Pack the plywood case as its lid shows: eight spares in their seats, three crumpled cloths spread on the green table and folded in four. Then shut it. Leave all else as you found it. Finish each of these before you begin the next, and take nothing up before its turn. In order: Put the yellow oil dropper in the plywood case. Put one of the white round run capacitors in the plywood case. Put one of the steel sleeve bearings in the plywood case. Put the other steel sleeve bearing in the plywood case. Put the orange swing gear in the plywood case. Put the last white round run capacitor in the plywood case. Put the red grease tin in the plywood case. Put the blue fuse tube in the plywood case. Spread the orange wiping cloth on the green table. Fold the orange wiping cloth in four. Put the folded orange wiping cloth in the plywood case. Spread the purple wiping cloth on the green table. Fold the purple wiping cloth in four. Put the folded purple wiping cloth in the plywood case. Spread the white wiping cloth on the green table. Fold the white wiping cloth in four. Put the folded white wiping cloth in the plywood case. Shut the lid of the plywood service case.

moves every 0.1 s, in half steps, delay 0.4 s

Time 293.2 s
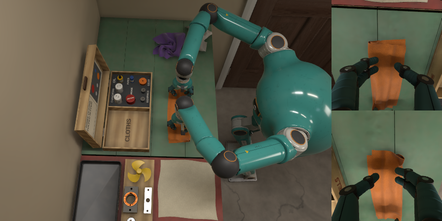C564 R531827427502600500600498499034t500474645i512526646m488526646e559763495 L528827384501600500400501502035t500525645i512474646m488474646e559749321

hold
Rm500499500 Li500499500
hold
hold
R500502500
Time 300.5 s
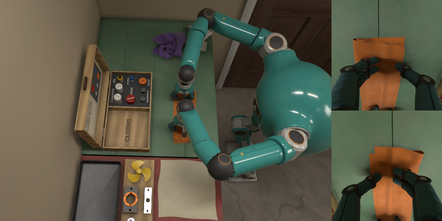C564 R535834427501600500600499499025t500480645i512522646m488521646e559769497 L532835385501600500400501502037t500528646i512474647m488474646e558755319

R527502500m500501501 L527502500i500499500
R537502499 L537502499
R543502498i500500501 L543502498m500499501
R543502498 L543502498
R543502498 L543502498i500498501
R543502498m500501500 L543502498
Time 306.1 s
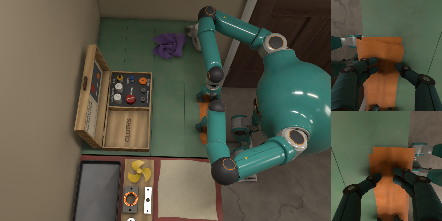C564 R565835426501600500600499499023t500480645i512521646m488520646e560770500 L562835384502600500400502502037t500527645i512474646m488473647e561753314

R463502501 L463502501
R463504501 L463502501
R463504501 L466502500
R463502501 L466502500i500499500
R463504501 L464502502
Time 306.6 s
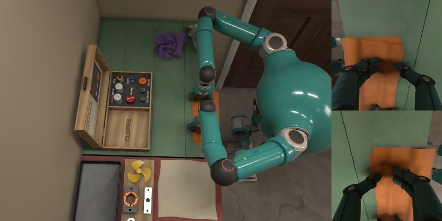C564 R555835426501600500600499499023t500480645i512520646m488520646e560771500 L552835384502600500400502502035t500527645i512475646m488474647e560754314

R462504502 L463502501
R463504504 L463502501t500501500
R464504502502500501500 L463502501
R463502501 L464502502
R463502501 L464502502i500499501m500500499
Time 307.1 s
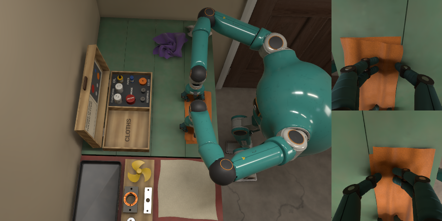C564 R546835426501600500600499499023t500480645i512520646m488520646e560771499 L543835385501600500400501502035t500527646i512474646m488474647e559756315

R466504500 L467502501
R473502500 L473502500
R482502502 L482502502m500499501
R490502500 Li500501500
L497502500
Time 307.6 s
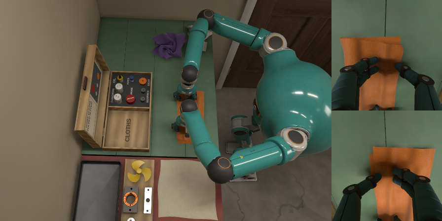C564 R537835426501600500600499499023t500480645i512520646m488520646e559772497 L534835385501600500400501502036t500527646i512474647m488475646e558758318

hold
Li500502500
R500498500 L501498498t500503500i500500499m500499500
R504482501t500497500i500502500m500502500 L507482497500498500500
R511468498498504499500t500494500i500505500m500505500 L510468500500502500500i500498500m500497500
R520466492498514499500t500491500i500508500m500508500 L504464505502512501500i500498500m500498500
R524472490498522499500t500494500i500506500m500506500 L499472509503522500500i500498500m500498500
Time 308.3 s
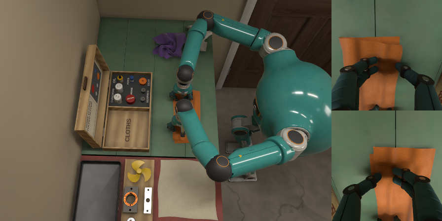C564 R534834427501600500600499499023t500480645i512520646m488520646e558772496 L531835385501600500400501502037t500527646i512473647m488474647e557758318

R522480489498528499500t500495500i500505500m500505500 L495480511501528498500
R524484487498534499500t500497500i500503500m500503500 L492486511501534498500t500501500i500498500m500499500
R524486487497536500500 L491486513501536498500i500499500
R525486486497534500500t500498500i500502500m500502500e501484498 L491488513501534498500t500502500i500499500m500499500
R525486486497534500500 L491486513502534501500t500501500i500499500
